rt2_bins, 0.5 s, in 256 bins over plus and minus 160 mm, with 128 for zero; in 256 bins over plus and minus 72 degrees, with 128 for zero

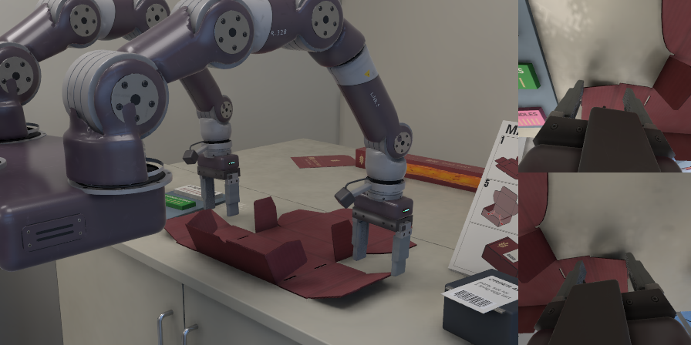R 550 -220 39, 0 5 -100, 2 -100 -5, 75. L 544 228 39, 0 -5 -100, 1 -100 5, 74. Base. Camera -343 -918 486, 64 73 -25, 75 -66 -1

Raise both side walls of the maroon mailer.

0 128 135 141 128 128 128 64 128 121 141 128 128 128 66 128 128 128
